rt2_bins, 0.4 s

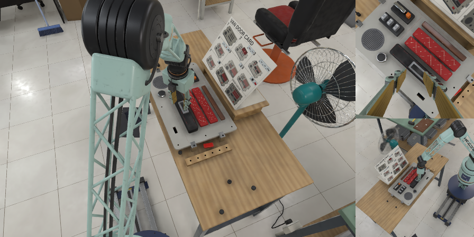R 630 -450 133, 7 -8 -99, -82 -57 -1, 63. Base. Camera -38 -177 1036, 53 -21 -82, -36 -93 0

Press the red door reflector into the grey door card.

0 55 106 128 135 133 213 164 128 128 128
